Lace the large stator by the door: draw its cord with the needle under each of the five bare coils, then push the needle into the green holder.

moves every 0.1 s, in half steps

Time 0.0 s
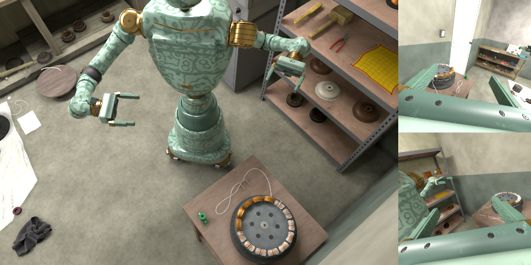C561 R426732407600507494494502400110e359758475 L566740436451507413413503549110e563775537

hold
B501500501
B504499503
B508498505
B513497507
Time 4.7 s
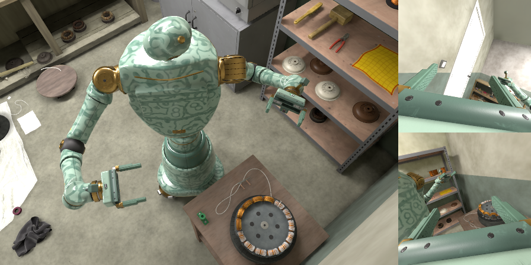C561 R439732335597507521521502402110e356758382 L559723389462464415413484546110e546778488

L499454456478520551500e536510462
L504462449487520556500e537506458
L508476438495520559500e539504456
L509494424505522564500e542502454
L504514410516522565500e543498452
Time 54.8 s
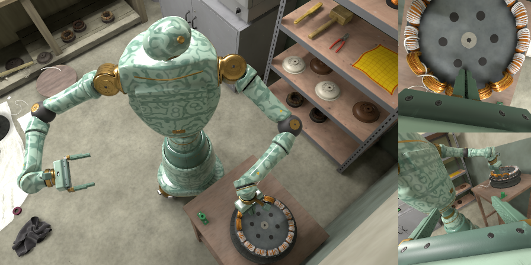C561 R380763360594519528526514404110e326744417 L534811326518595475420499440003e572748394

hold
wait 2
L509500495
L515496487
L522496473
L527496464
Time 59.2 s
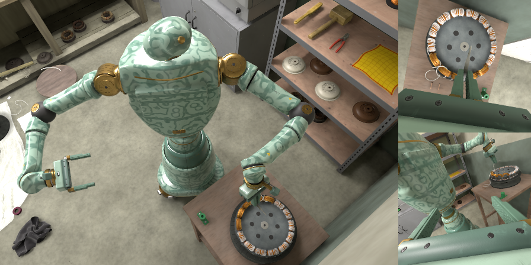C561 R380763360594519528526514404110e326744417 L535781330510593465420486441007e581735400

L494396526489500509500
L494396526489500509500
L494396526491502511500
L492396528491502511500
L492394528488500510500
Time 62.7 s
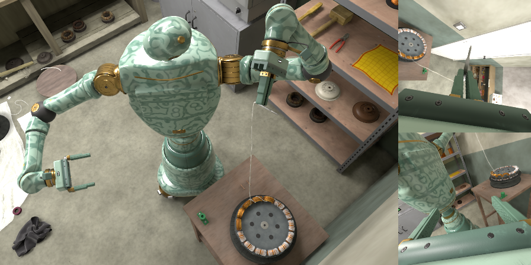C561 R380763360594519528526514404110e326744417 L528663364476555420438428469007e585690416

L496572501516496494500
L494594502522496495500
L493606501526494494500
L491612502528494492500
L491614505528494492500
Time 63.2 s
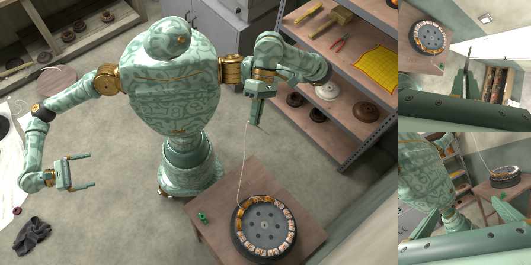C561 R380763360594519528526514404110e326744417 L526691364484572433436440451007e589697418

L493614504526494494500
L493614504526494494500
L493614504526494491500
L493612504526494491500
L493612504523492490500
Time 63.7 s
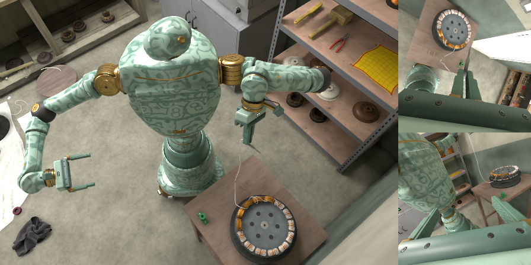C561 R380763360594519528526514404110e326744417 L525719364493586449436457436007e590704416

L494610502521492490500
L494610502521492490500
L493610504519492489500
L493612504518492490500
L493610504518492490500
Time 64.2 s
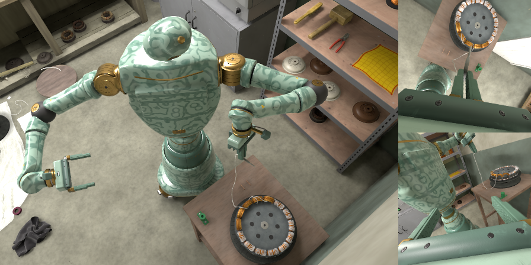C561 R380763360594519528526514404110e326744417 L522754364506595469439478424007e587713408

L494608502518490490500
L492608499517490489500
L484606490515492490500
L475600477512492490500
L463592463508490491500
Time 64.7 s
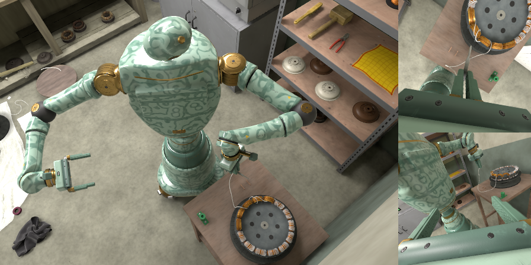C561 R380763360594519528526514404110e326744417 L519780361516597483444495417007e579726395

L454582450503490492500
L449574441499492493500
L448568436498492494500
L448564436498492494500
L452556441496494495500
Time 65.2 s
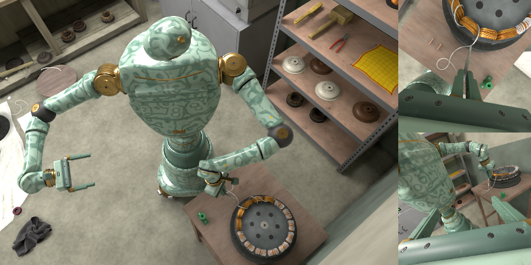C561 R380763360594519528526514404110e326744417 L505801346525596487451500413007e559738380

L464544449497496497500
L483532459497496497500
L501520470
L513510478
L515504487
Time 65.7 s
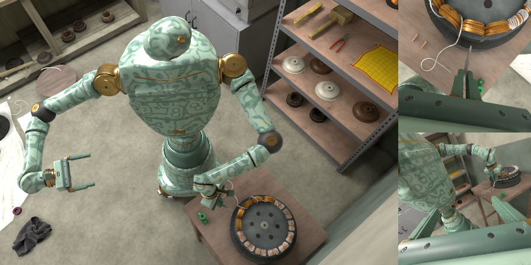C561 R380763360594519528526514404110e326744417 L501810336528595486454500411007e550744377

L509502495
hold
hold
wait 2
L500496500
hold
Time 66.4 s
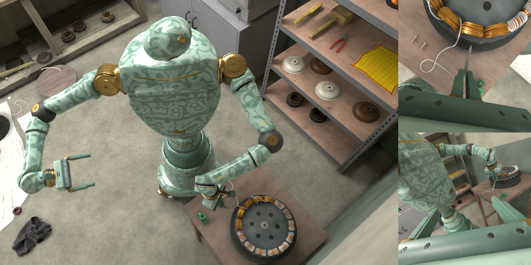C561 R380763360594519528526514404110e326744417 L502810335527595486454500411007e551744377

hold
hold
L507500496
L518500493
L525500489
L528500487
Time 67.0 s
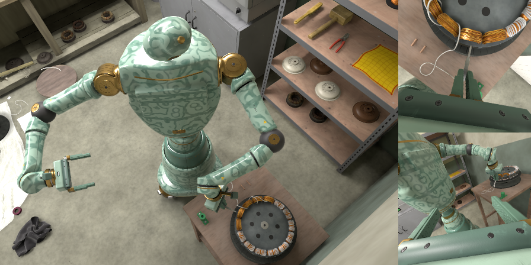C561 R380763360594519528526514404110e326744417 L505810333527595486454500411007e553744378

L530502485
L531502484
L530500485
L528500489
L522502492
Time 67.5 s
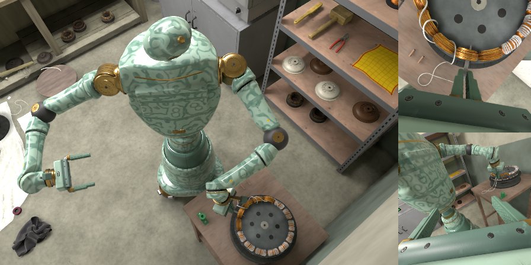C561 R380763360594519528526514404110e326744417 L513810329527595486454500411007e556744380

L518502493
L515502493
L513502494
hold
L503498500500500500514
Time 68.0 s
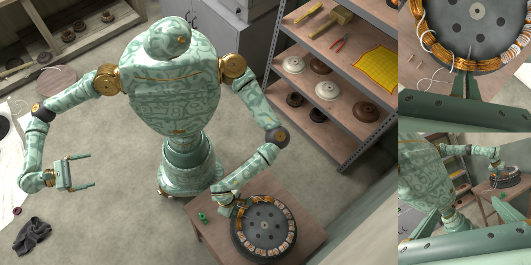C561 R380763360594519528526514404110e326744417 L517811327527595486454500411007e558744381

hold
hold
hold
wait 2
L498488501
L497476500
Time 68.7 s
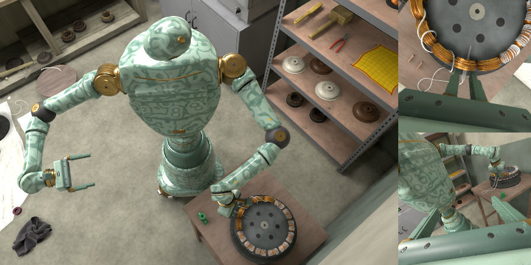C561 R380763360594519528526514404110e326744417 L517810327528595486454500411021e558744381

L500464500
L502460499
L513468494
L528478487
L541490481
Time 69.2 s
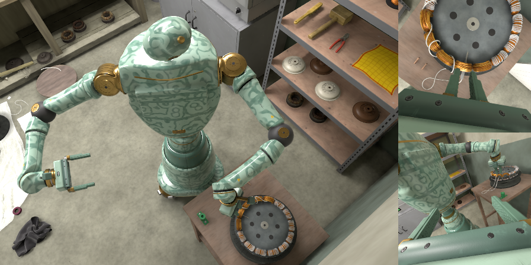C561 R380763360594519528526514404110e326744417 L520802326528595486454500411021e560739381

L547496475
L544502478
L537508484
L523520490
L510530497
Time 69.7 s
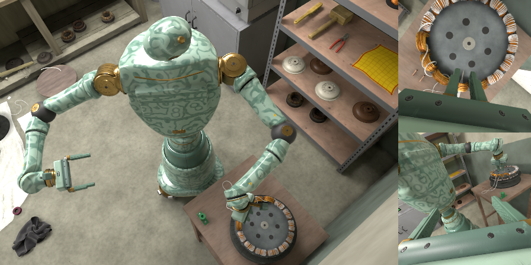C561 R380763360594519528526514404110e326744417 L530803320528595486454501411021e563740383

L500534500
L498534501
L497526503
L498518504
L501508502
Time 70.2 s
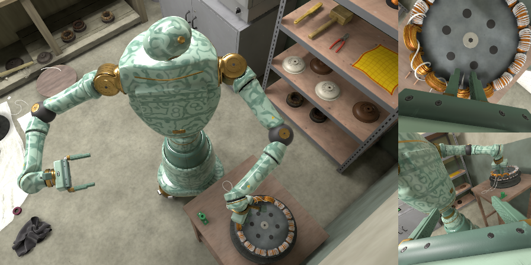C561 R380763360594519528526514404110e326744417 L530811320528595486454500411020e561744383

L501504502
hold
L501504502501498502479
hold
L501504502500500500500
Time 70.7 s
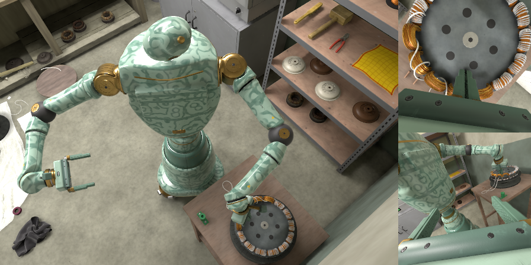C561 R380763360594519528526514404110e326744417 L530811320527595486454500411003e561744383

hold
hold
hold
L510500499
L520496493
L532494486
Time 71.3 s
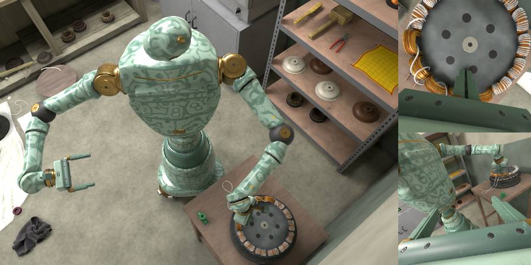C561 R380763360594519528526514404110e326744417 L533811319527595486454500411003e562744384

L540494482
L546498479
L546500479
L537500484
L526500491
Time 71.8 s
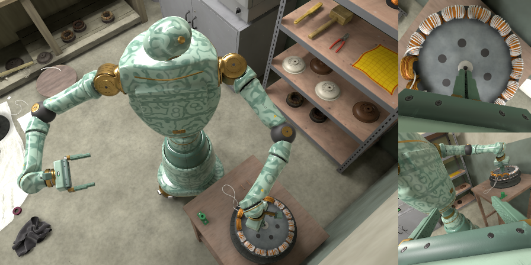C561 R380763360594519528526514404110e326744417 L544811313527595486454500411003e563744384

L512500495
L504500499500500500518
hold
hold
hold
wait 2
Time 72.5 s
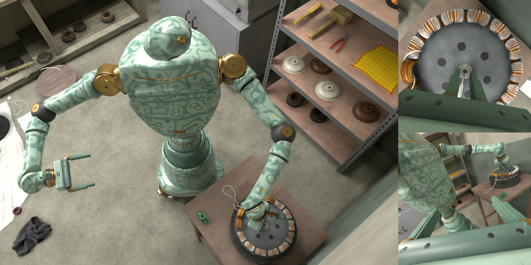C561 R380763360594519528526514404110e326744417 L545811313527595486454500411021e563744385

L488496505
L476492512
L463494518
L457498524
L457500524
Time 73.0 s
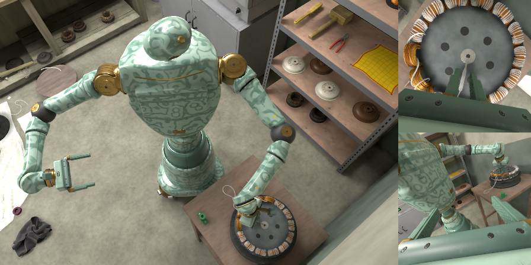C561 R380763360594519528526514404110e326744417 L537810317527595486454500411021e563744384

L464502520
L475506514
L485508510
hold
L497502503
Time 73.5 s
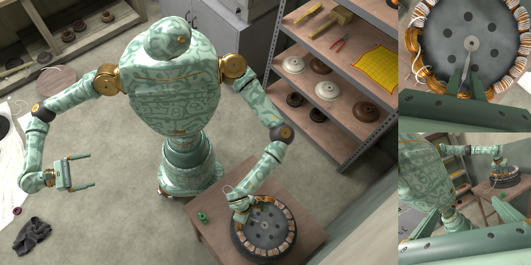C561 R380763360594519528526514404110e326744417 L532811320527595486454500411021e562745384

hold
L498502501500500500479
hold
hold
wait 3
L500488500
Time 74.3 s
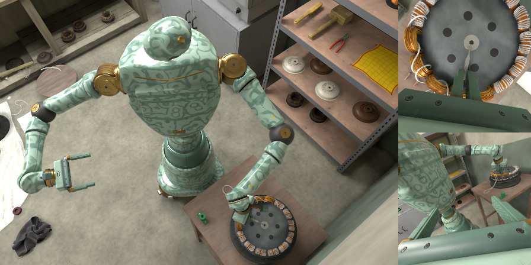C561 R380763360594519528526514404110e326744417 L531811320527595485454499411007e562745384

L500474500498500504500
L502452499495500507500e520472504
L500436500494500508500
L497428503494500508500
L494424505495500510500
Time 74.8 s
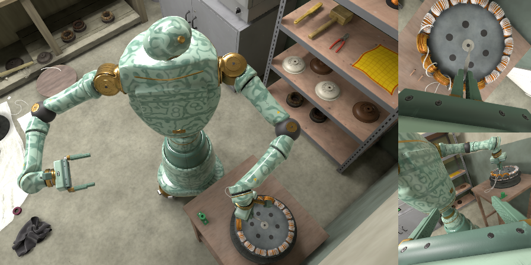C561 R380763360594519528526514404110e326743417 L531798320522596481454493411007e567738386

L488412513492500512500
L481402521490502513500
L478396527490502513500
L478396527492502515500
L478396524490502516500
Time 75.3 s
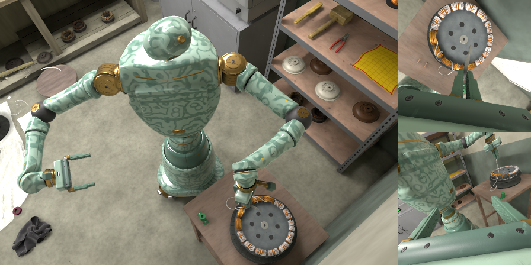C561 R380763360594519528526514404110e326744417 L526772326510596473454480413007e575726391

L480394525489500515500
L478394527489500515500
L475394526489502515500
L477392525489502515500
L480394525489500515500
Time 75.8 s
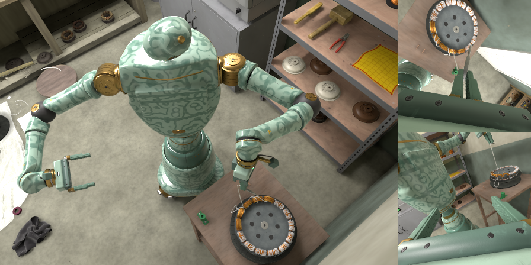C561 R380763360594519528526514404110e326744417 L521743334496592462457464417007e580714396

L478394527487500516500
L478392527486502515500
L478394527486502515500
L478392527486500515500
L478394527486500515500
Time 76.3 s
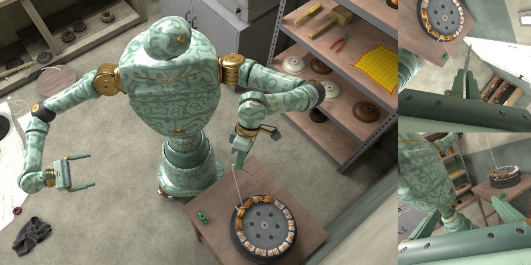C561 R380763360594519528526514404110e326744417 L515714342484586451463449423007e581702400

L478396527486500515500
L481400524488500513500
L483408523489500512500
L484422519491500511500
L487438516491500508500
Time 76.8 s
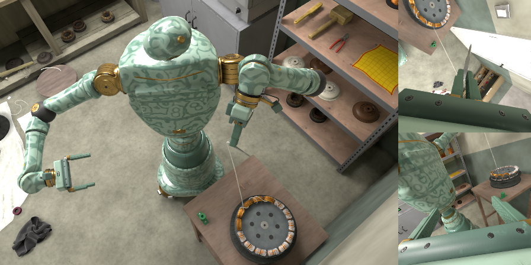C561 R380763360594519528526514404110e326743417 L510688349474577442469437429007e578691403

L491454511492500506500
L494468508494500505500
L495494504500500503500
L497522503504498499500
L497554500509496495500
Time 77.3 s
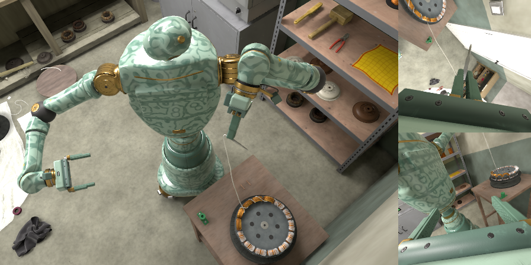C561 R380763360594519528526514404110e326743417 L508683351472575440472434430007e577688403

L494578500513496491500
L492596499518496490500
L492604499518494490500
L494608500518494490500
L494608500519494489500
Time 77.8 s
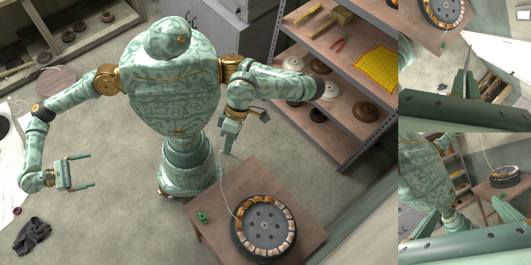C561 R380763360594519528526514404110e326743417 L506710350482585451470448420007e578695400

L493608501519492489500
L490608501519492489500
L490606501518494490500
L493606501518494490500
L496606501517492489500
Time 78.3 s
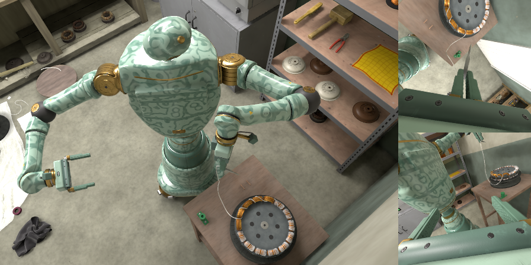C561 R380763360594519528526514404110e326743417 L504737349493593464472464411007e575704392

L493606501517492489500
L492606499517492489500
L493606498517490489500
L492602494515490487500
L490600485515492487500
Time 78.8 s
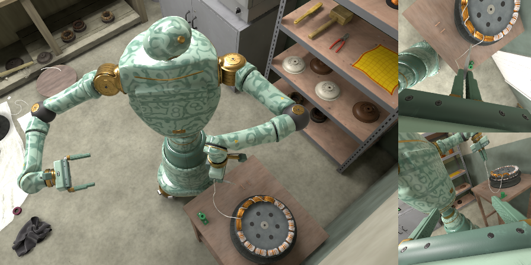C561 R380763360594519528526514404110e326743417 L502769348507598482477484404007e567715383

L488594471512490487500
L487588454508488488500
L483580441507488489500e437552467
L483572431505488488500e427552467
L482566423505488488500e417544471
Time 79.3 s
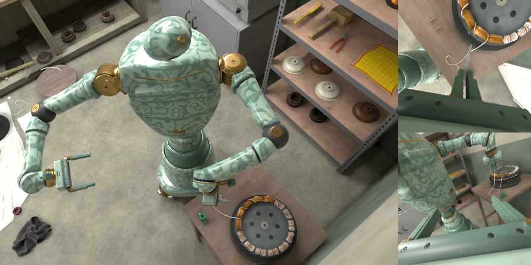C561 R380763360594519528526514404110e326744417 L497793334521598493487496401007e550729373

L481560422504490489500
L481554429501490489500
L486548438501490492500
L498536454500494494500
L509524471499496496500
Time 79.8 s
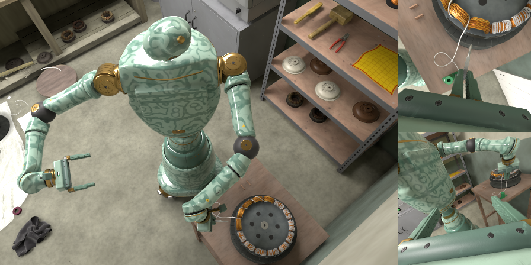C561 R380763360594519528526514404110e326743417 L493808316530595500496501400007e526739368

L520512483
L522506492
L516502497
hold
hold
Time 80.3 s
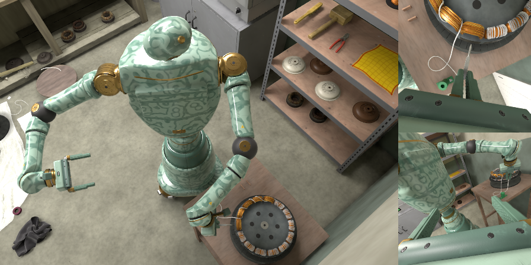C561 R380763360594519528526514404110e326743417 L497810314531595499497500400007e526740369

hold
L508500501
L518500500
L528500499
L533500498
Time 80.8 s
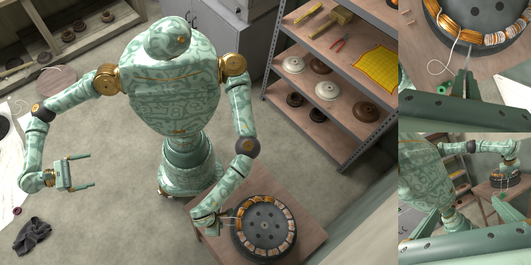C561 R380763360594519528526514404110e326743417 L502810313531595499497500400007e529740369

L534500500
L535500501
L533500501
L528502499
L524502500
